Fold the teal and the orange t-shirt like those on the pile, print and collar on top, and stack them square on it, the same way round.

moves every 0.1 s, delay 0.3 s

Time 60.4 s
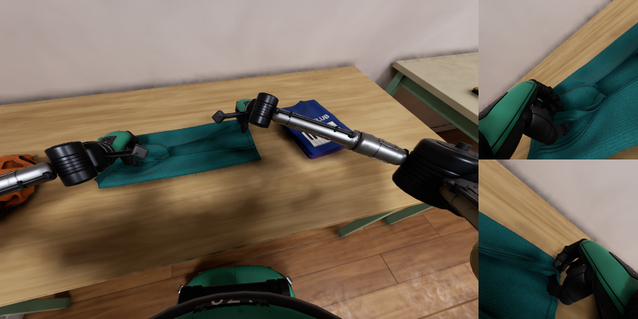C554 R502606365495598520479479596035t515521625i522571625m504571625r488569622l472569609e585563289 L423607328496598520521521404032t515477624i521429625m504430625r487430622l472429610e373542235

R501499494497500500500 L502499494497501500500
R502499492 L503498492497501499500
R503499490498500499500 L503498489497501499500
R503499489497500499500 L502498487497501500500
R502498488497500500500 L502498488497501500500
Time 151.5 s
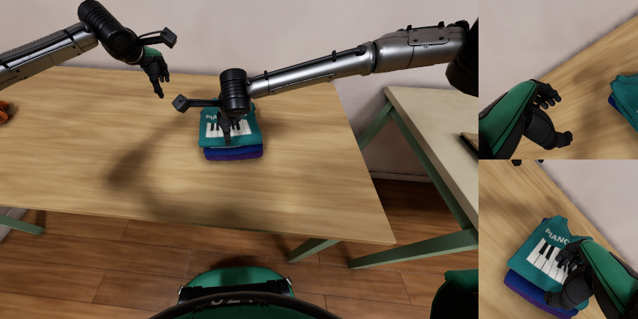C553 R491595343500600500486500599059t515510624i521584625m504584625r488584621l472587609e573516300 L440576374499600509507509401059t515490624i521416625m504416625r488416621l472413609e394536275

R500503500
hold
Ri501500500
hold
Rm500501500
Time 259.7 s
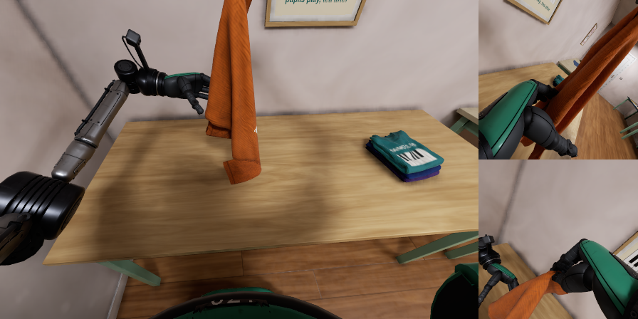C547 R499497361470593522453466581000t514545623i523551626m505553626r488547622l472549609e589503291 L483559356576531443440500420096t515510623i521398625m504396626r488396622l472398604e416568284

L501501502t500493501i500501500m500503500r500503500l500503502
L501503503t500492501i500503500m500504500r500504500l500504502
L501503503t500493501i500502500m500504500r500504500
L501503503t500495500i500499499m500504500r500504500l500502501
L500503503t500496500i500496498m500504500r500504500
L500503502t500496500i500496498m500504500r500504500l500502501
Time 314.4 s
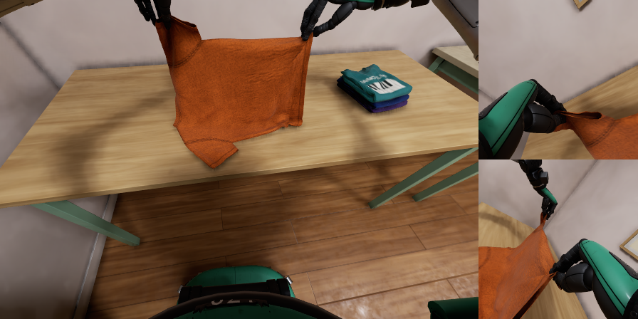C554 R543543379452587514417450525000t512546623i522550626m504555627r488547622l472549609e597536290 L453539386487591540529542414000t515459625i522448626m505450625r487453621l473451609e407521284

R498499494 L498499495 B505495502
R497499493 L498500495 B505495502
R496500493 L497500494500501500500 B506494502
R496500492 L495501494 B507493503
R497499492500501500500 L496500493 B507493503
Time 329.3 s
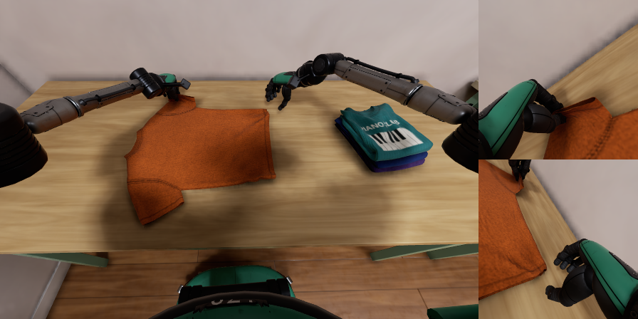C554 R532598387492599510439487578040t515519624i521574626m504574625r487574622l472577609e593543292 L436607404498595531504531405000t515459625i522448626m505450625r487453621l473451609e414546287

R489498500496518499500
R489499500497517499500e486493508
R489498500498517499500
R490498500498516499500
R490499499497515499500
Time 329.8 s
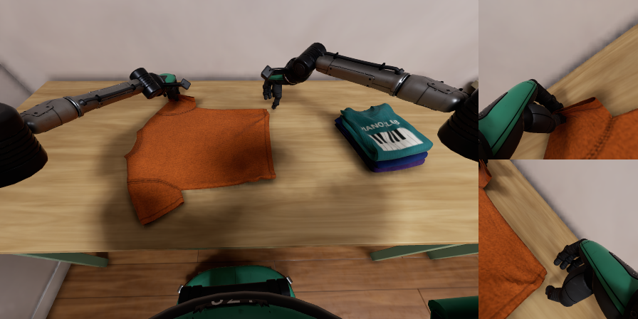C554 R527597387498600505468495595040t515519624i521574626m504574625r487574622l472577609e588540295 L436607404498595531504531405000t515459625i522448626m505450625r487453621l473451609e414546287

R491499499497513499500
R494499499498508500500
hold
hold
hold
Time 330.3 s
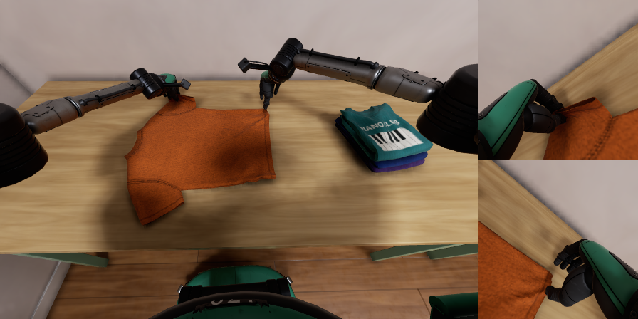C554 R522597387500600501496499600040t515519624i521574626m504574625r487574622l472577609e580538299 L436607404498595531504531405000t515459625i522448626m505450625r487453621l473451609e415546287

R500502500t500502500i500498500m500499500r500496500l501495500
R499504501t500512498i500493498m500497499
R499506502t500502500i500497500m500498500r500498500l500499500
R499508503t500507499i500495499m500498500r500499500l500499500
R499510503t501518495i500489498m500494499
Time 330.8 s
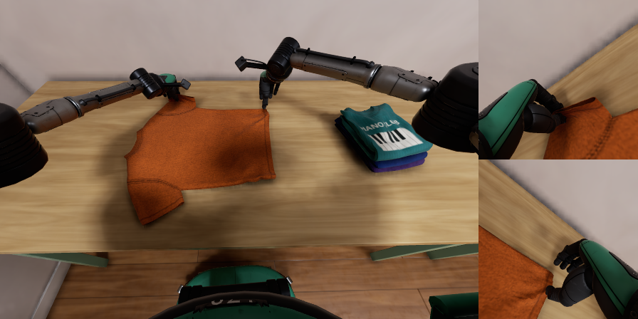C554 R521597387500600500499500600039t515519624i521574626m504574625r487573622l472576609e579538299 L436607404498595531504531405000t515459625i522448626m505450625r487453621l473451609e414546287

R498511502t499500500i500499500m499500500
R499511502t499494502i500504501m500500501
R499511502t499488503
R499512502
R500512501
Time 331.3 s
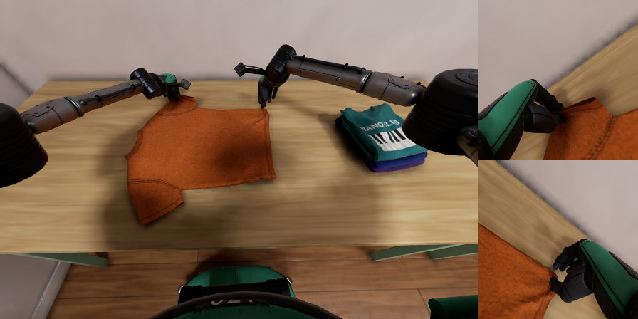C554 R521602388500600500498500600015t516535621i521563624m504569624r487570622l473573609e577540300 L436607404498595531504531405000t515459625i522448626m505450625r487453621l473451609e415546287

R500510501
R500508501
R500507500
R500505499
hold
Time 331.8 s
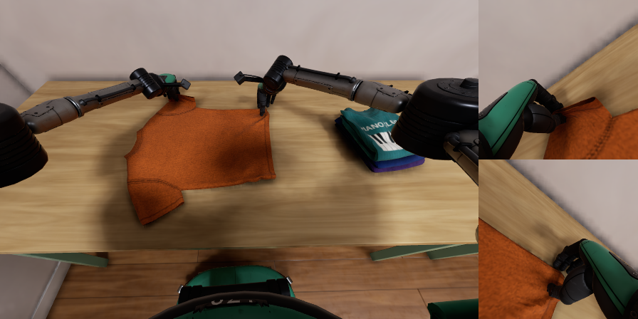C554 R520608390500600500498500600031t515524624i521570625m504570626r487570622l473572609e575543300 L436607404498595531504531405000t515459625i522448626m505450625r487453621l473451609e415546287

R500503500
hold
hold
R501502497t501503500i500497500m500496499r500497500l500497500e503497500
R501502494t501505500i500495500m500494499r500494500l500495500
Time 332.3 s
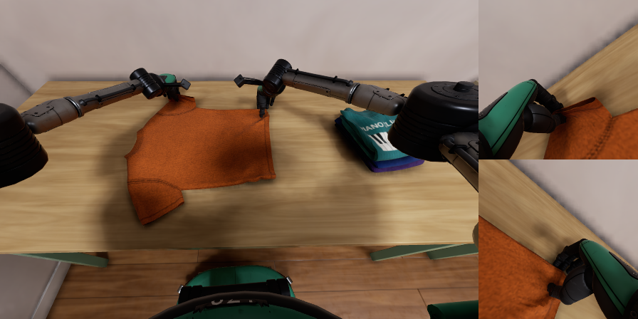C554 R520610390500600500498500600031t514524624i521570625m504570626r487570622l473572609e574544300 L436607404498595531504532405000t515459625i522448626m505450625r487453621l473451609e415546287

R500502494l500495500
R500502495t500503500i500495500m500496500r500494500l500495500
R500502496t500502501i500495500m500496501r500494500l500495500
R500502496i500495500m500496501r500494500l500495500
R501501496t501501501i500495500m500495500r500494500l500494500
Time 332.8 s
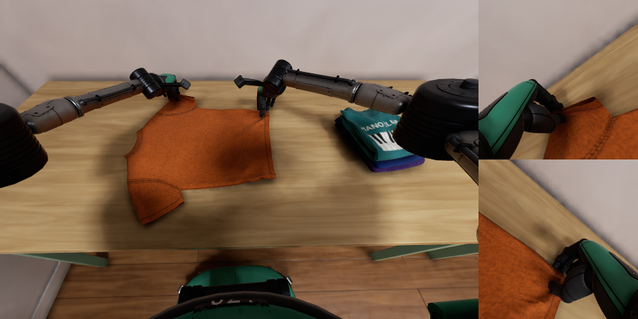C554 R520610388500600500498500600021t515529624i521566625m504565625r487565622l472568609e575543300 L436607404498595531504531405000t515459625i522448626m505450625r487453621l473451609e414546287

R501502496t501502501i500495500m500494500r500494500l500495500
Rt500502501i500494500m500494500r500494500l500494500
R500502498t500503501i500494500m500494500r500494499l500494500
Rt500504500i500494499m500494499r500494499l500494500
Rt501505500i500493499m500494499r500494500l500494500
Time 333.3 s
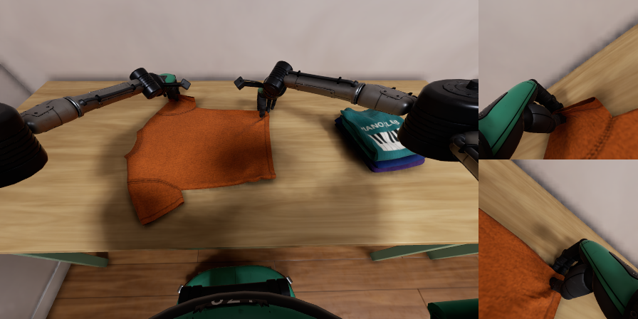C554 R520610386500600500498500600008t515535624i521559626m504559626r487557622l472560609e577543299 L436607404498595531504531405000t515459625i522448626m505450625r487453621l473451609e414546287

Rt501506500m500494499l500494500
Rt501501499i500493498m500493499
Rt501511497i499493498m500495498
Rt503529487i498484493m501490494
Rt506544476i497476488m501487492
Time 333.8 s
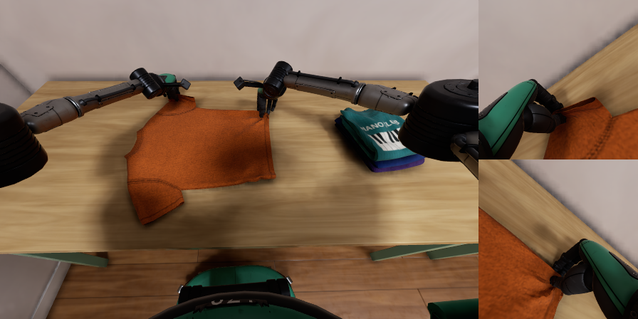C554 R520610386500600500498500600001t514538625i522554626m504553627r487548622l472551610e577543299 L436607404498595531504532405000t515459625i522448626m505450625r487453621l473451609e414546287

Rt508548471i497474486m501485491
hold
Ri497473486
hold
R501502500
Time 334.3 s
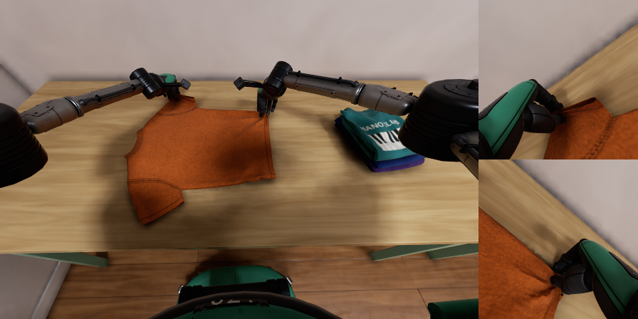C554 R520610386500600500498500600000t514539625i521552626m502552626r487547622l472549610e577543299 L436607404498595531504532405000t515459625i522448626m505450625r487453621l473451609e415546288

R501499500 L500496499499500500500
R500496499501500500500 L500492497
R500493499 L500488495
R500492498501500500500 L501486494
R500492498501500500500 L500485493499500500500
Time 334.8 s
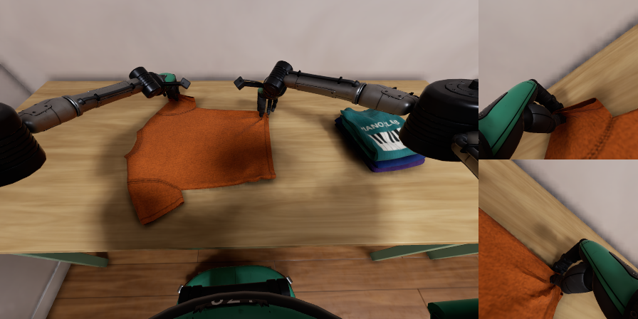C554 R520609386500600500498500600000t515540625i522553626m507553626r487547622l472549610e577543299 L436606403498595531504531405000t515459625i522448626m505450625r487453621l473451609e414546287

R500493498501500500500 L501485491
R500492498501500500500 L500485490499500500500
R500492497501500500500 L501484489499500500500
R500492497501500500500 L501483486
R501492497502500500500 L500484484499500500500e485488492
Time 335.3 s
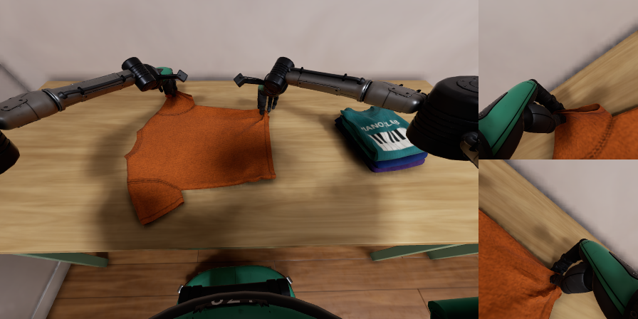C554 R520606385500600502498498600000t515540625i522553626m507553626r487547622l472549610e579542299 L437599399498595530505530405000t515459625i522448626m505450625r487453621l473451609e408542285

R500492496 L500484483
R500492496501500500500 L501485482498500500500
R500493496501500500500 L502487481
R500494495502500500500 L501488479
R500494495 L501489477499500500500
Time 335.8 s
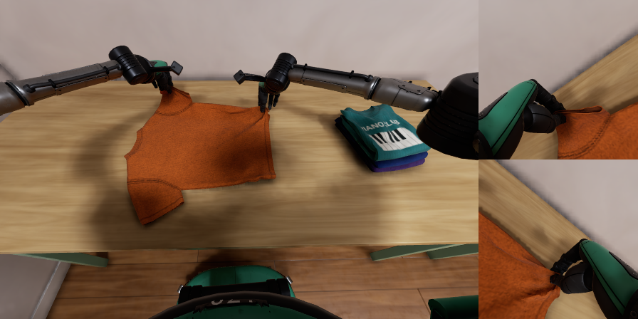C554 R520602384500600504498496600000t515540625i522553626m507553626r487547622l472549610e582540298 L437591392498596529505529404000t515459625i522448626m505450625r487453621l473451609e400537280

R500494495501500500500e504494499 L501491476
R500496495502500500500 L501494476498501500500
R500497494 L501496476
R500498494501500500500 L501499475
R500499495502500500500 L501501475498500500500e489496487
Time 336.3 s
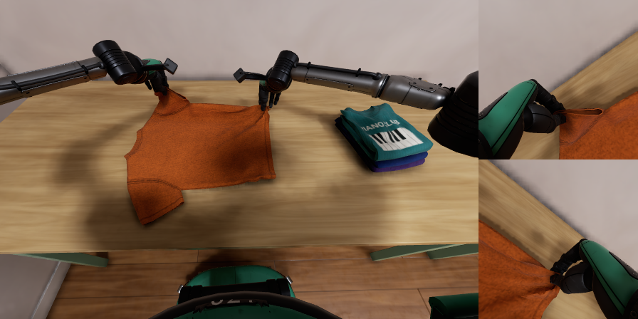C554 R521598381500600507498493600000t515540625i522553626m507553626r487547622l472549610e585538297 L438585379498596527505527404000t515459625i522448626m505450625r487453621l473451609e392534273

R500500495 L501503476
R500501495501500500500 L501505476
R499502495501500500500 L501508476499500500500
R499503495502500500500 L501509478
R500504495 L501511480498500500500
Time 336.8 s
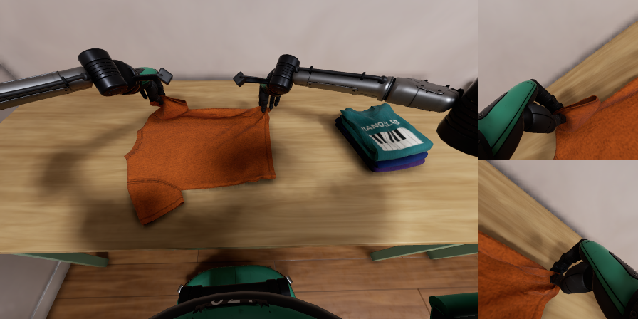C554 R520598378499599510498490599000t515540625i522553626m507553626r487547622l472549610e587538296 L438585366498597525505525403000t515459625i522448626m505450625r487453621l473451609e386533266

R501505495501500500500 L501513481
R501506496501500500500 L501514483
R500506497502500500500 L500515484499500500500
R499506497 L501515486
R500506497501500500500 L500515487499500500500
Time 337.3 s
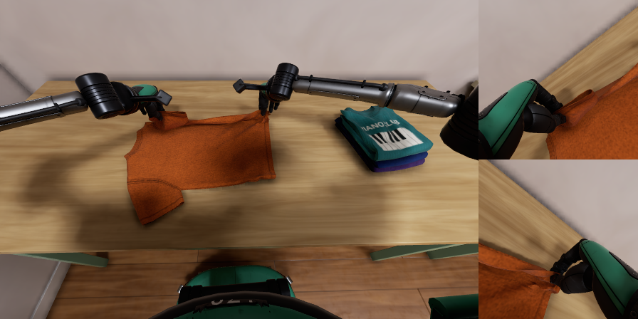C554 R520600376499599513499487599000t515540625i522553626m507553626r487547622l472549610e589539295 L439591355498597524505524403000t515459625i522448626m505450625r487453621l473451609e382535259

R500506497501500500500 L501515489
R500505498501500500500 L501514491499500500500e499501498
R500505498501500500500 L500513492
R500505498 L500512493499500500500
R500505498501500500500 L500512494
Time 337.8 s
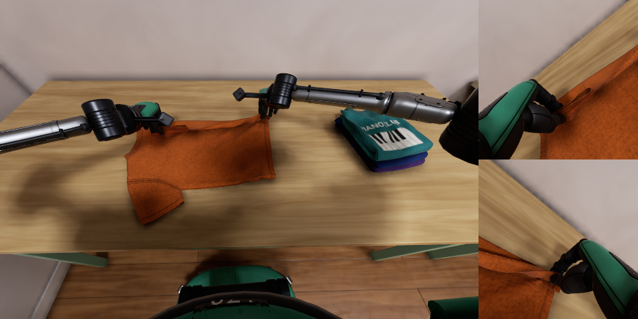C554 R520604375499599515498485599000t515540625i522553626m507553626r487547622l472549610e590541294 L439599348499597522505522403000t515459625i522448626m505450625r487453621l473451609e380538256

R500504499 L500510496
R500503500501500500500 L500507498
R500501500 L500502499
hold
hold
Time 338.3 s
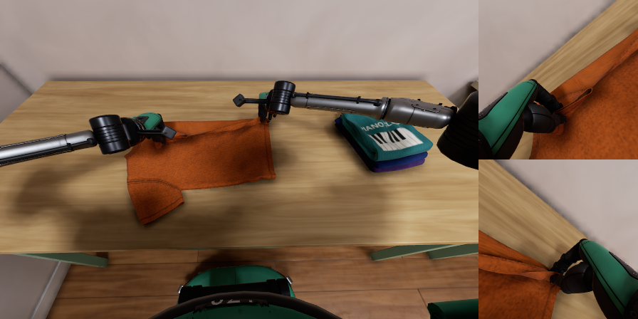C554 R520606374499599517499483599000t515540625i522553626m507553626r487547622l472549610e590542294 L439606345499598521505521402000t515459625i522448626m505450625r487453621l473451609e380539255

R501498497
R502497494
R503496493
R504497492
R503498491
R503499491499500500500e505496498
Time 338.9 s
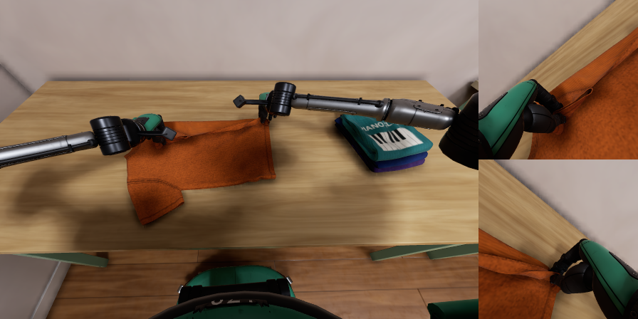C554 R521606373499598517498483598000t515540625i522553626m507553626r487547622l472549610e591542293 L439606345499598521505521402000t515459625i522448626m505450625r487453621l473451609e380540255

R503500492
R502501493498500500500
R502502494497500500500
R501502496
hold
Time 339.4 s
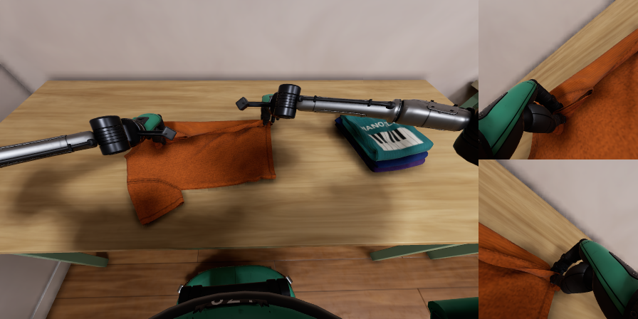C554 R522605368499599517499483599000t515540625i522553626m507553626r487547622l472549610e594541292 L439606345499598521505521402000t515459625i522448626m505450625r487453621l473451609e380540255

R500501499
hold
hold
R501499501497500499500t506545472i497473486 L500500499496500499500t507456472
R501499502495500499500t504532483i498483492m498492495r499506501l499506501 L501500499492501499500t504469483i497518491m499505496r500494501l498494501
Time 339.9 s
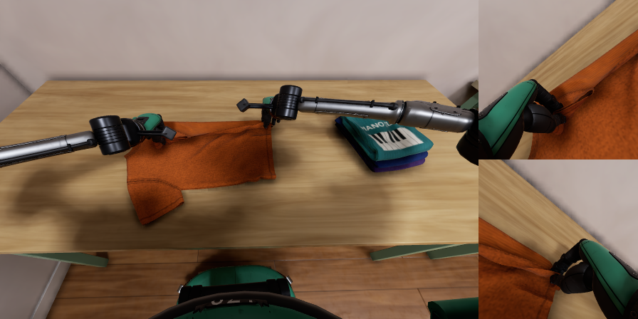C554 R523606366499599514499486599000t515540625i522553626m507553626r487547622l472549610e595541291 L439606345499598521505521402000t515459625i522448626m505450625r487453621l473451609e380540255

R500500502494500500500t501505496i499503498m498507498r500513501l498516501 L501499499490501500500t501496496i499496499m499490499r500488501l498487501
R500501501493500500500t500484500i500516500m498517499r499522500l500523500 L501500497490501500500t500517499i499483499m499485499r499480501l499480500
R499500498494500500500t500480500i500519500m498517499r500516499l501517499 L501500495491501500500t500522500i498481499m500480500r500481500l501481499
R500500495495500500500t500479501i500517499m499514500r501508499 L500501493492501500500t500523502i498483499
R500500492496500500500t500491500i500507499m499505500r501506499l501505499 L500500491495501500500t500510501i499493500m500492501r501493499
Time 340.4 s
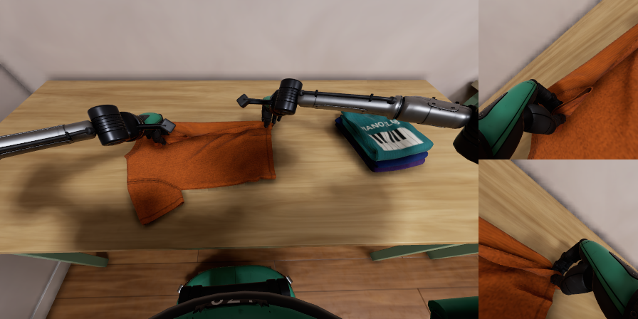C554 R523606367500600507499493600000t515541623i521556626m505557625r487556623l470559611e594540292 L439606344500600510504510401000t515457623i523445626m504445624r487445622l471442610e381538257

R501499491t500498500i500501499 L501500489498500500500t500502500i500499500m500498500
R501499488t500501500i500498500 L501500488t500498500l500499500e497496495
R501499487 L501501487m500501500
R501500486 L501500486
R501500485 L501500484
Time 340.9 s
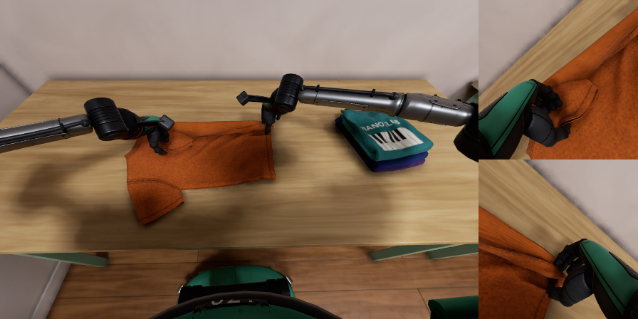C554 R523606363500600500499500600036t515521624i521573625m504572625r488571621l472574609e594540292 L440606339500600500503500400036t515479624i521428625m504428625r487428621l472426609e381537257

R501499485e507497495 L501499485
R502497486e508495495 L501498486
R501493488 L501494487
R501491488500500500500 L501490488
R501486491 L501484491
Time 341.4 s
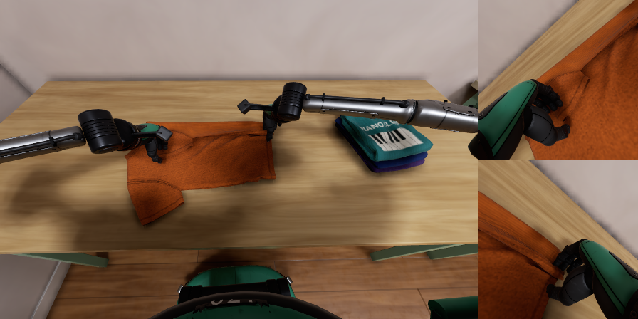C554 R524607355500600500499500600035t515522624i521571625m504572625r488572621l472574609e597540290 L440607332500600500503500400034t515478624i521428625m504429625r487428621l472426609e378537253

R500483493 L501482493
R500481496 L500481496
R500483498 L500483497
R500490499 L500490499
hold
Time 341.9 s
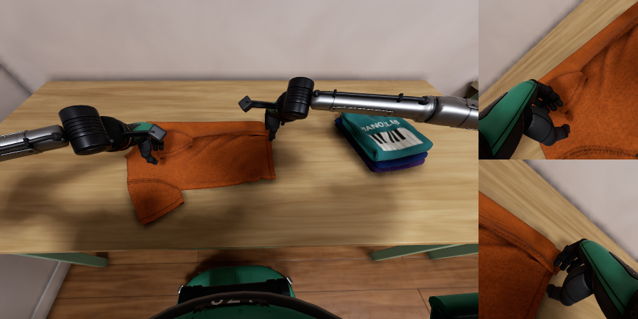C554 R524600350500600500499500600035t515522624i521571625m504572625r488572621l472574609e601537288 L441599326500600500504500400034t515478624i521428625m504429625r487428621l472426609e376535248

hold
hold
hold
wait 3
B496500500
B484501500
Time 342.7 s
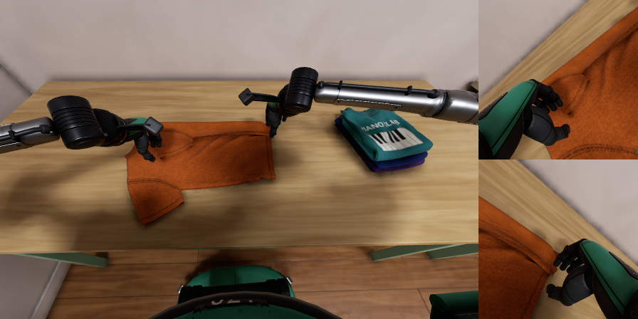C554 R524596350500600500499500600035t515522624i521571625m504572625r488572621l472574609e601536287 L441596326500600500503500400034t515478624i521428625m504429625r487428621l472426609e376534247

B469503500
B456504500
B448504500
B448504499
R500500500 B455504499
B468503500
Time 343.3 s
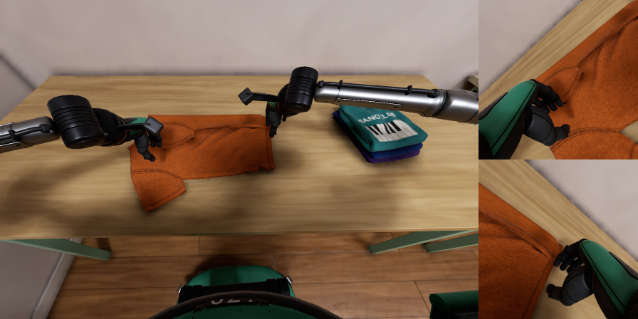C554 R524597350500600499499501600035t515522624i521571625m504572625r488572621l472574609e601535286 L441596326500600500503500400034t515478624i521428625m504429625r487428621l472426609e376534246

B484501500
hold
hold
hold
hold
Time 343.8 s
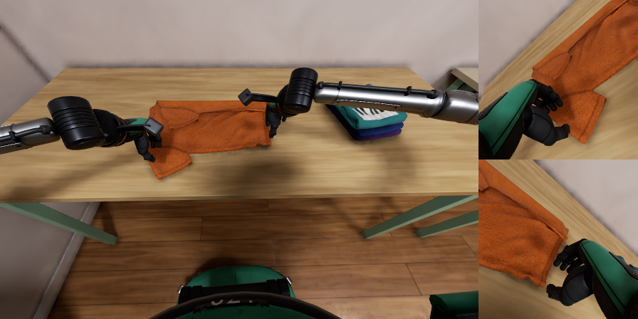C553 R524596350500600501499499600035t515522624i521571625m504572625r488572621l472574609e601536289 L441596326500600501503501400034t515478624i521428625m504429625r487428621l472426609e376534249

hold
hold
L500500500
hold
hold
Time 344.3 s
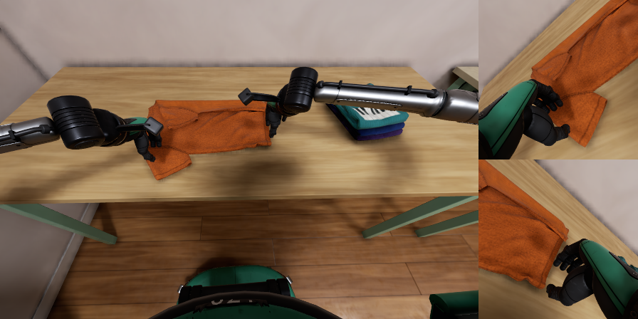C554 R524596350500600500499500600035t515522624i521571625m504572625r488572621l472574609e601536288 L441596326500600500503500400034t515478624i521428625m504429625r487428621l472426609e376534248

R499501499t500501500m500499500l500498500 L501500498500498500500t500499500m500501500l500501500
R498502500t500503500r500498500 L502501497500496500500t500497500i500501500r500501500
R496505500500499500500t501511498i500495499m500497499 L503503497500495500500t500492499i500504500m500502500
R495506500t500502500i500499500m501500500 L503504497500494500500t500498500i500501500m500501500
R495508500t501509498i500495499m500497499 L504506495500492500500t500502500m500499500
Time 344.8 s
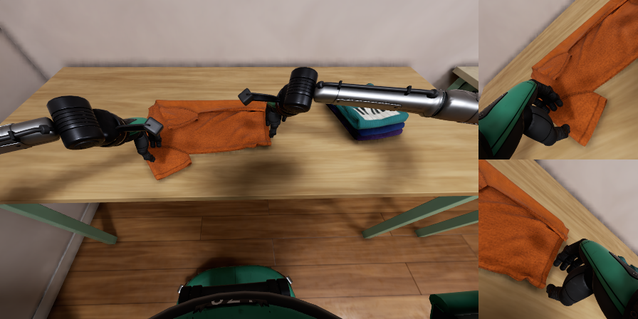C554 R524596350500600500499500600034t515522624i521571625m504572625r488572621l472574609e601536287 L441596326500600500505500400034t515478624i521428625m504429625r487428621l472426609e376534247

R496509500t499495501i500502501m500500501 L504508494500491500500m500499500
R496510500500499500500 L504509495500492500500
R496510501 L504510496500492500500
R497511500 L503512496500493500500
R498512500 L503513497500494500500
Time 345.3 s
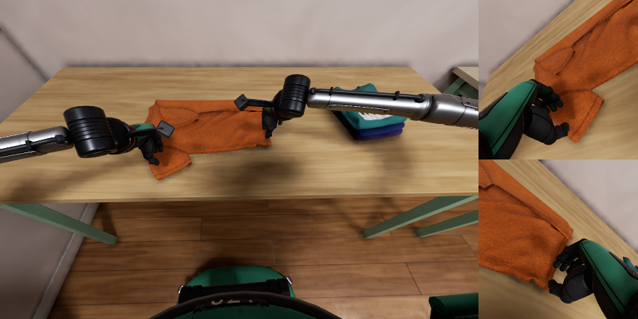C554 R522600350500600500498500600023t516530623i521567624m504569625r488570621l472572609e599538289 L443599323500600500518500402031t515476624i521429625m504429625r487428621l472427609e377535250

R498511500 L502513498500495500500
R499511500 L501513498500495500500
R499510499 L501512499500496500500
R500508499 L501512499
R500506500 L501510499500499500500
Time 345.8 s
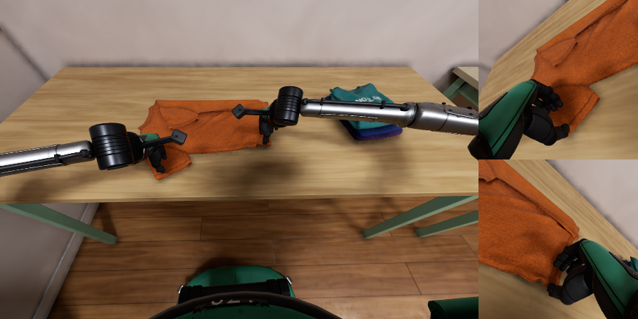C554 R520606350500600500497500600031t515524624i521570625m504570626r488570621l472572609e597540290 L444605322500600500530500404032t515477624i521429625m504429625r487428621l472427609e379539255

R500505500 L501507499500499500500
L500504500
hold
hold
R500502503t500503500i500497500m500497500r500498500l500497500 L499502502t500498500i500502500m500502500r500502500l500503500
